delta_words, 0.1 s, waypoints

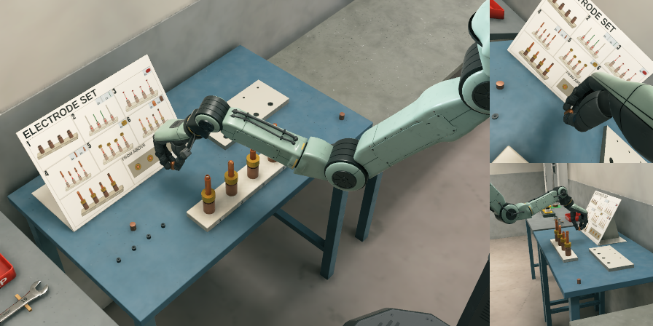R -190 1309 1199, -1 100 0, -83 -1 55, 5, tips 19 43 148, 31 66 150, 8 68 150, -13 50 68. Base. Camera 1402, 0 74 68, 100 0 0

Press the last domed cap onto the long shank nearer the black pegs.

R right 23 up 40 near 24 ccw 1 close 5t501509497i499494498m500496498r500500499 B500500500
